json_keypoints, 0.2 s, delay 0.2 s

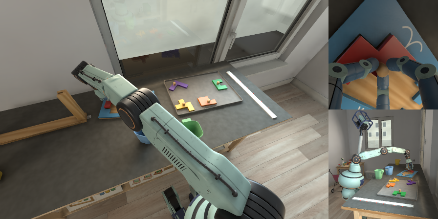R 675 213 53, 22 -24 -95, -11 -97 22, 13, tips 0 -16 145, 12 7 146, -13 7 146. Base. Camera 51 177 636, 56 -27 -79, -44 -90 0
{"arm": {"points": [648.8, 242.1, 166.3, 677.0, 229.4, 49.2, 673.2, 197.1, 56.6], "thumb": [0.0, -15.6, 145.3], "index": [12.2, 6.6, 145.7], "middle": [-12.8, 6.9, 145.9]}, "base": [0.0, 0.0, 0.000]}

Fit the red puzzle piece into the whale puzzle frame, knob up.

{"arm": {"points": [650.8, 243.0, 160.7, 677.7, 223.7, 44.9, 675.4, 204.2, 49.4], "thumb": [-1.0, -7.6, 141.3], "index": [7.8, 3.8, 143.5], "middle": [-3.8, -0.1, 140.9]}}
